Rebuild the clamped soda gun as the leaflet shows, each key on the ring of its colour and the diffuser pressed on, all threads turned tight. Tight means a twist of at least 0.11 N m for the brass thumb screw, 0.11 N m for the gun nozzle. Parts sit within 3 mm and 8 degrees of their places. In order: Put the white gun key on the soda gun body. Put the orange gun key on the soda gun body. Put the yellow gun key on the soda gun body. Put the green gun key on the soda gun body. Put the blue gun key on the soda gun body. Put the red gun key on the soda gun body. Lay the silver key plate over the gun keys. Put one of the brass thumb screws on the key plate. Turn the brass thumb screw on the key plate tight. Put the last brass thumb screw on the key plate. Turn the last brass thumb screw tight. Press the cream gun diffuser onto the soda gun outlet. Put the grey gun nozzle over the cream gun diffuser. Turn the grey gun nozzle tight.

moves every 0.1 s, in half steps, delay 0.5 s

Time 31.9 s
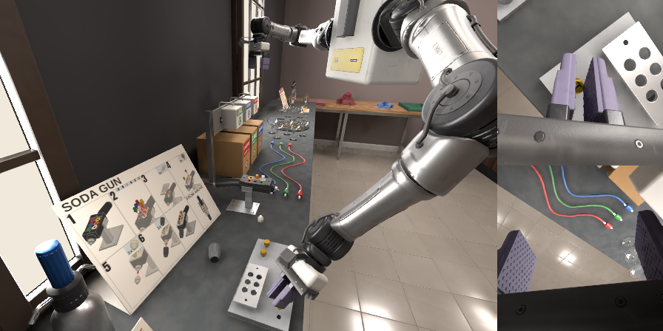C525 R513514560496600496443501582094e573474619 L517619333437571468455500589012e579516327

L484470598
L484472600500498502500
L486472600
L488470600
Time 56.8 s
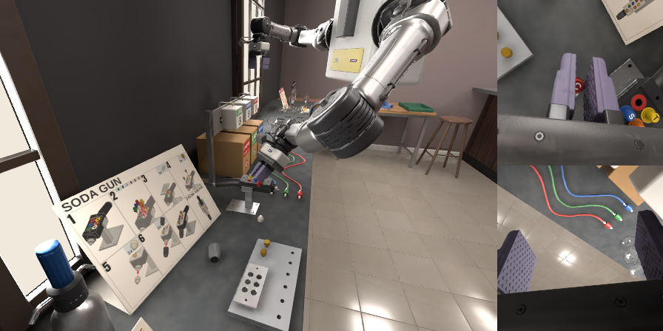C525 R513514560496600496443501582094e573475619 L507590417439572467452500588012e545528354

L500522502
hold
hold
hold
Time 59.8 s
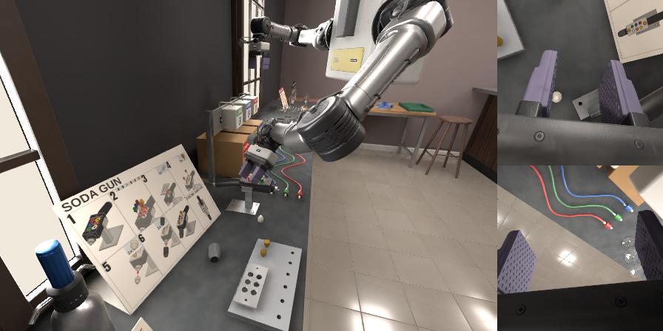C525 R513514560496600496443501582094e573474619 L501593414451573452430500572046e542533362

L506530394500482500500
L504530396502482500500
L504532396502482500500
L506534398500480500500
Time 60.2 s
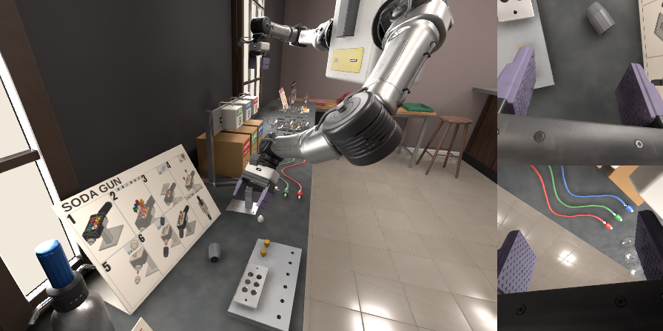C525 R513514560496600496443501582094e573474619 L502599390459573446420499560076e551529350

L506548408500480500500
L504560426500480500500e500514508
L504556456500484498500
L500540480502490500500
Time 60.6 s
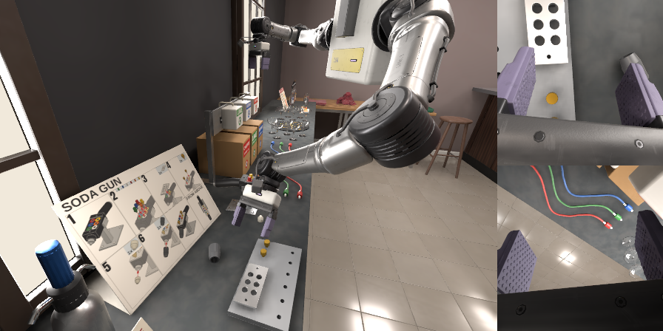C525 R513514560496600496443501582094e573474619 L503606366467574441412499548076e559526341

L500522496502496500500
hold
L500500502
L500500500
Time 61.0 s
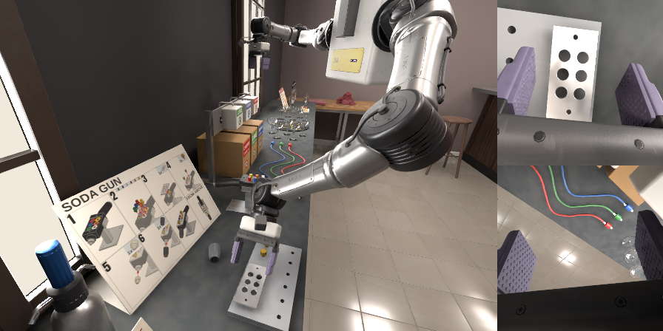C525 R513514560496600496443501582094e573474619 L504617348476574437406500534076e563527340

L500502500
L498512500
L498524502
L500528502498500500500
L500526500
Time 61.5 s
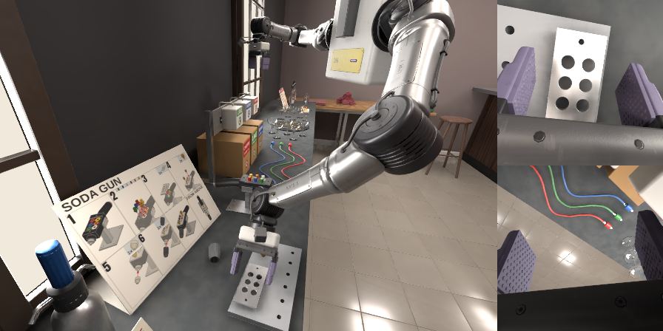C525 R513514560496600496443501582094e573475619 L504621346479575437405499532076e562530342

L500516500
hold
L500500500
L500500500500500500468
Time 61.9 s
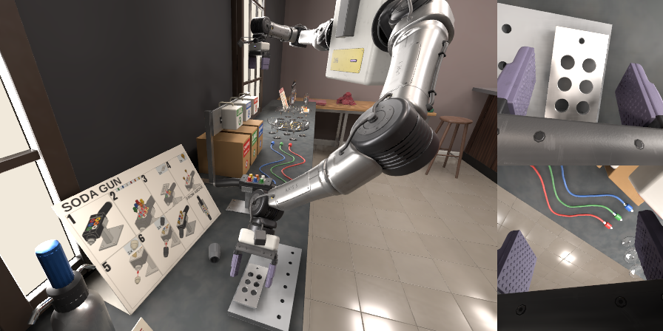C525 R513514560496600496443501582094e573475619 L504624346478575437405499532076e561531343

hold
hold
hold
hold
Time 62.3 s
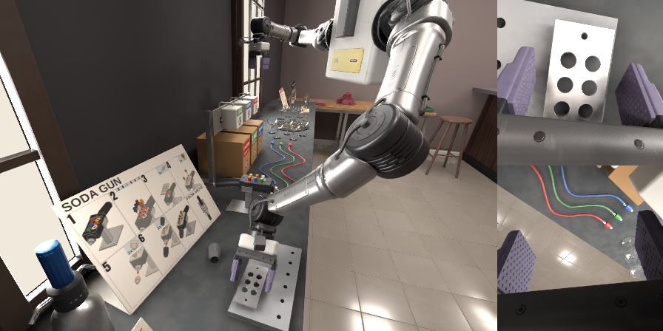C525 R513514560496600496443501582094e573475619 L504628347479574436405500532076e561534346

hold
hold
hold
hold
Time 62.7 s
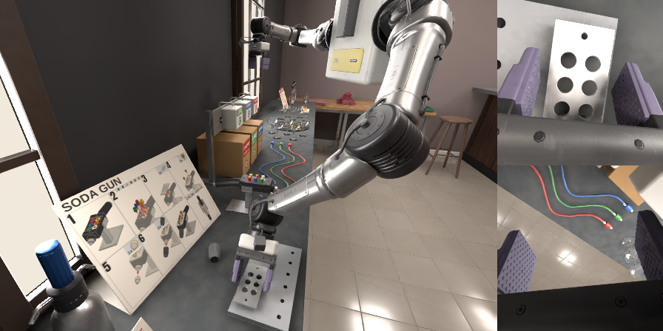C525 R513514560496600496443501582094e573475619 L504628347479574436405500532064e561534346

hold
L500482500
L500462504500502500500
L498440516500508500500
L500426538500516500500
L500434566500530500500
L500452590500540500500
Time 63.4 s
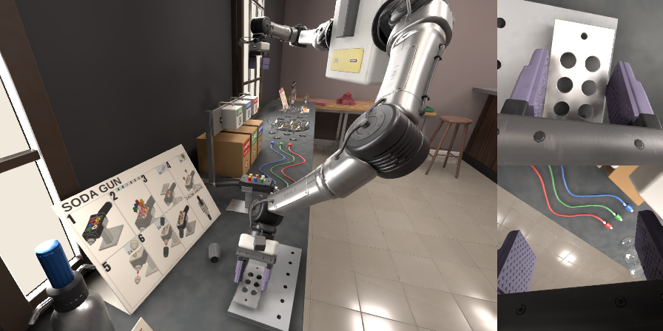C525 R513514560496600496443501582094e573475619 L504628347479574436405500532055e561534346

L498460604500546500500e486488502
L498462606500546500500e480490506
L498462604500546500500
L502464606500546500500
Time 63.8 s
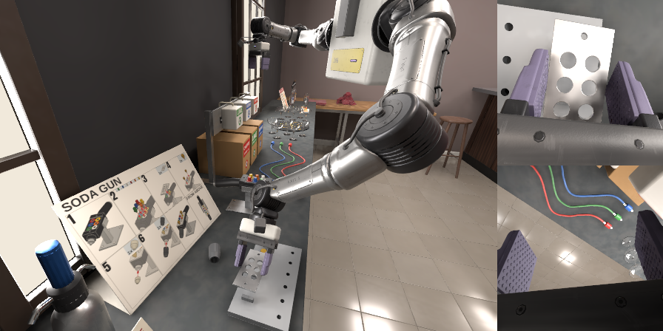C525 R513514560496600496443501582094e573475619 L504615351474574438407500538055e563527340

L500462606500546500500
L500462606500546500500
L502464606500546500500
L502466606500548500500e460494526
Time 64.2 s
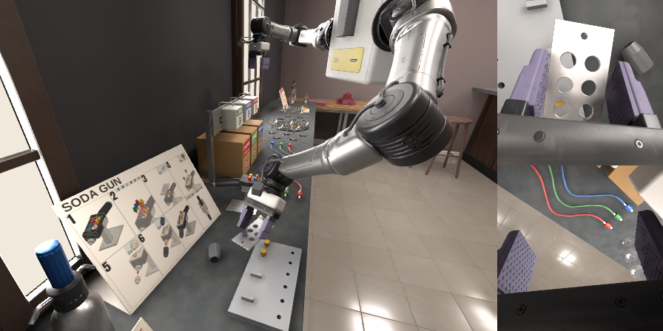C525 R513514560496600496443501582094e573474619 L504605372456574450425500566055e561524339

L502470608500550500500
L502476610500552500500
L504488608500554500500
L504496602502554500500
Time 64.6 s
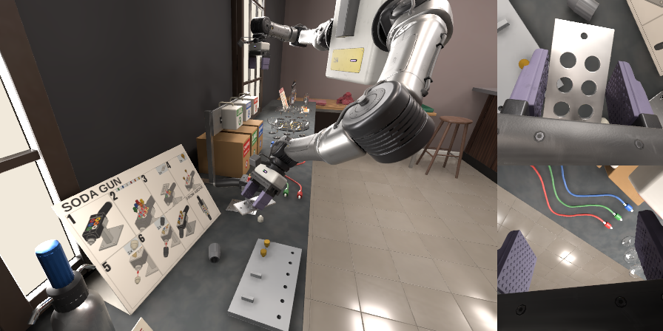C525 R513514560496600496443501582094e573474619 L504597396441574468452500588055e556525342

L504504584502546500500
L504512560500534500500
L502524534500520500500
L500530514
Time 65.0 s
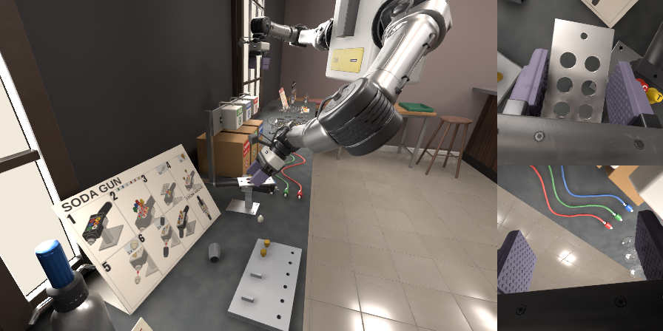C525 R513514560496600496443501582094e573474619 L505591420433574492488500599055e547524349

L502520504500502498500
hold
L498500500500500500500
hold
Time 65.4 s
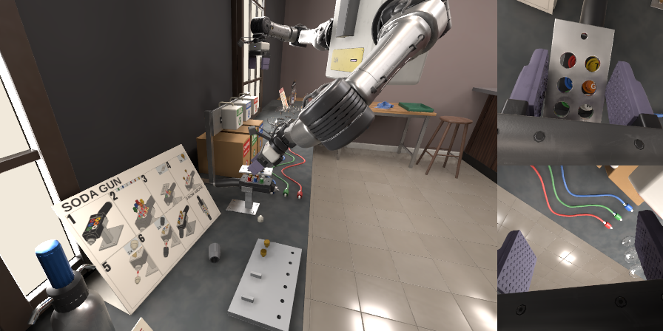C525 R513514560496600496443501582094e573474619 L506591438434574515523500597055e540525356

L500500500
L500502498
L502506498
L502510500
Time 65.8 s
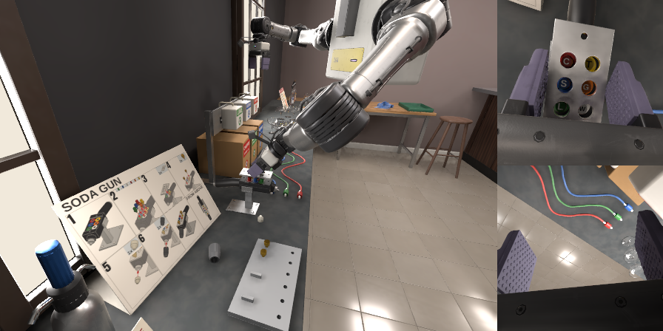C525 R513514560496600496443501582094e573474619 L506595440436574518526500596055e540527358

L500510500
L500510500
L500512500
L500512500
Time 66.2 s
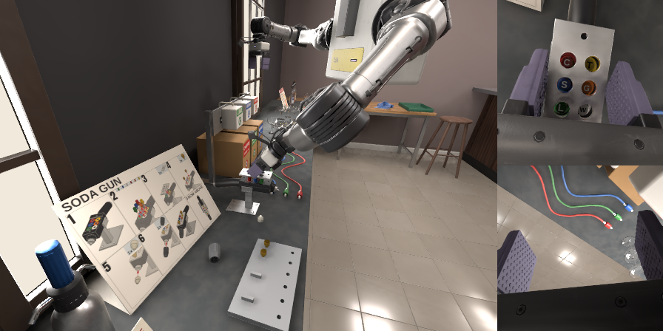C525 R513514560496600496443501582094e573474619 L506596440435574518526500596055e540527358

L500510500
L500510500
L500508500500500500511
L500504500
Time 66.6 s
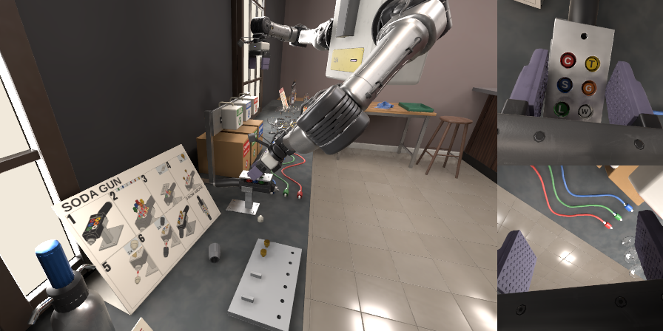C525 R513514560496600496443501582094e573474619 L506598440435574518526500596055e541528358

hold
hold
hold
hold
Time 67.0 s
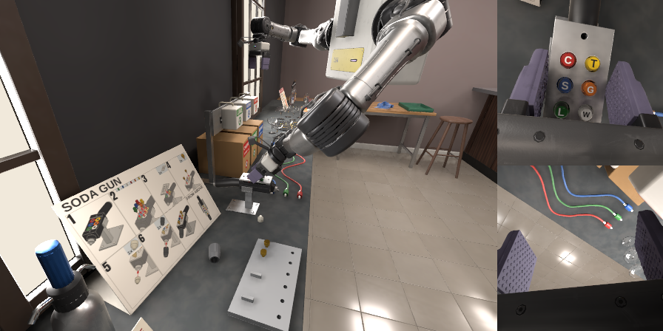C525 R513514560496600496443501582094e573474619 L506601440435574518526500596055e541529359

hold
hold
L500484500
L500470498500498500462e490482494
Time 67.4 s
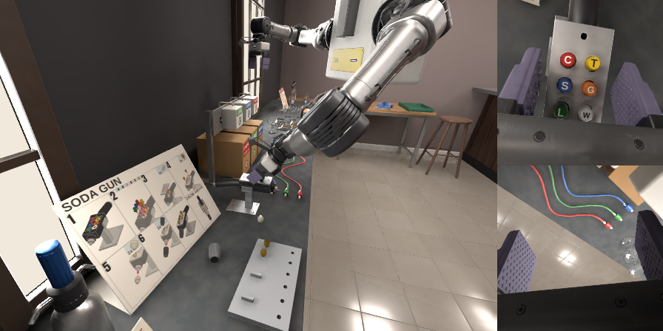C525 R513514560496600496443501582094e573474619 L506601440435574518526500596066e541529359

L502470486500486494500
L504476474502472488500
L506484460502458484500
L510494448502446480500
L512500438502434474500
L516504428504426472500
